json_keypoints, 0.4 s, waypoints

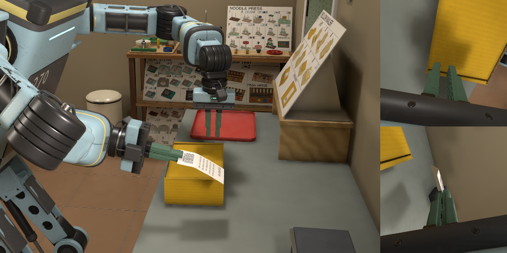R 472 -180 162, 98 3 -20, 20 2 98, 0. L 536 74 122, -1 0 -100, -100 -5 1, 13. Base. Camera 608 -1147 610, -10 93 -36, 99 11 1
{"right": {"points": [354.1, -184.1, 186.1, 469.7, -180.3, 152.3, 473.7, -180.0, 171.9]}, "left": {"points": [536.6, 73.7, 242.4, 519.2, 72.8, 122.5, 552.4, 74.4, 122.3]}, "base": [0.0, 0.0, 0.000]}

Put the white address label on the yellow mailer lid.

{"right": {"points": [332.1, -42.2, 171.8, 447.1, -36.7, 136.6, 451.4, -36.4, 156.1]}, "left": {"points": [536.7, 73.9, 242.3, 519.3, 72.9, 122.4, 552.5, 74.5, 122.1]}, "base": [-0.1, 0.0, 0.000]}
